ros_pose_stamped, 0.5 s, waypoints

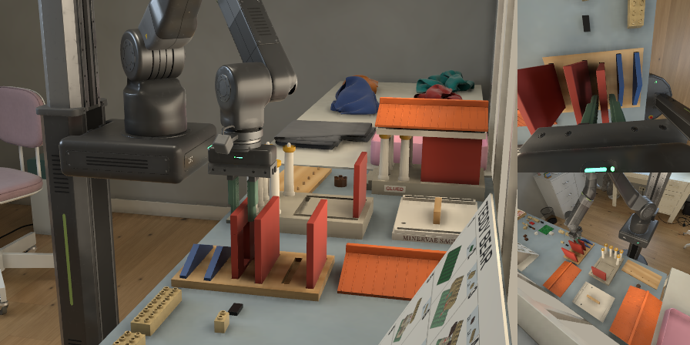R 394 -392 113, 0 0 -100, -100 -2 0, 19. Base. Camera 757 -1552 521, -27 93 -27, 96 27 -1
pose: {position: {x: 0.3942, y: -0.3919, z: 0.1130}, orientation: {x: 0.715, y: -0.699, z: -0.001, w: 0.000}}
gripper: {position: 0.0194}
base: {forward: 0.0000, left: 0.0000, turn_left: 0.000}

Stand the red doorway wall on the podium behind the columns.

pose: {position: {x: 0.3944, y: -0.3917, z: 0.1270}, orientation: {x: 0.715, y: -0.699, z: 0.000, w: 0.000}}
gripper: {position: 0.0005}
